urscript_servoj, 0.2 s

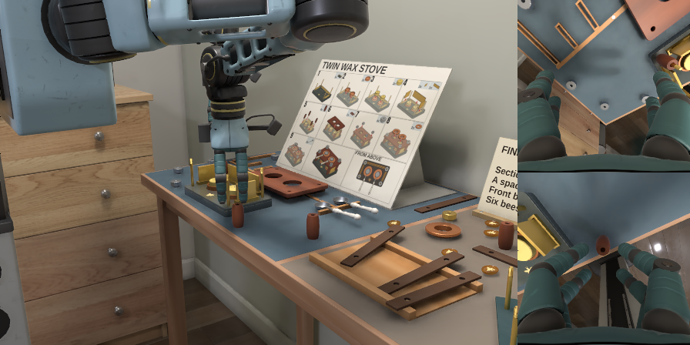R joints 97 43 -114 136 -101 73 30, 304 -116 888, 0 -1 -100, -46 -89 0, 33, tips 19 -25 131, 19 25 131, -19 24 131, -19 -24 131. L joints 82 52 -84 106 -95 91 -75, 464 209 943, 0 0 -100, -63 -78 0, 112, tips 19 66 131, 19 -66 131, -19 -66 131, -19 66 131. Torso joints 700. Base. Camera -125 -928 1179, 49 83 -27, 85 -52 -3
servoj([1.6988, 0.7559, -1.9943, 2.3687, -1.7546, 1.2755, 0.5307]) # right
rq_move(180) # right
set_thumb([0.019, -0.025, 0.131]) # right
set_index([0.019, 0.025, 0.131]) # right
set_middle([-0.019, 0.024, 0.131]) # right
set_ring([-0.019, -0.024, 0.131]) # right
servoj([1.4278, 0.9122, -1.4707, 1.8540, -1.6633, 1.5846, -1.3148]) # left
rq_move(0) # left
set_thumb([0.019, 0.066, 0.131]) # left
set_index([0.019, -0.066, 0.131]) # left
set_middle([-0.019, -0.066, 0.131]) # left
set_ring([-0.019, 0.066, 0.131]) # left
set_torso([0.700])
set_base([0.000, 0.000, 0.0000])

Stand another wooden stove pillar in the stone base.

servoj([1.6875, 0.7304, -1.9843, 2.3819, -1.7678, 1.2777, 0.6397]) # right
rq_move(179) # right
set_middle([-0.019, 0.025, 0.131]) # right
set_thumb([0.019, 0.065, 0.131]) # left
